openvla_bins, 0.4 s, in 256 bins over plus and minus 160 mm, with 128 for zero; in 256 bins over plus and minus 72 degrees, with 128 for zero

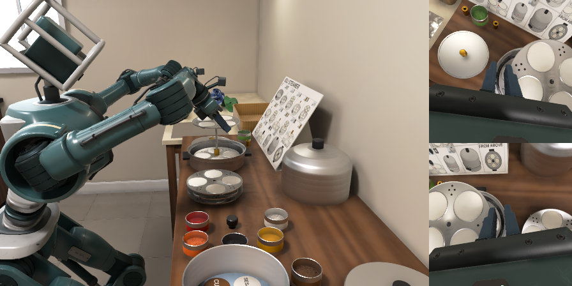R 37 -52 1111, 60 67 44, 31 31 -90, 15. L -28 -116 1292, 59 66 46, 33 32 -89, 15. Base. Camera 1315, -2 -94 -34

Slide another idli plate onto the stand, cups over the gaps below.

128 131 130 128 128 128 38 128 131 130 128 128 128 37 128 128 128
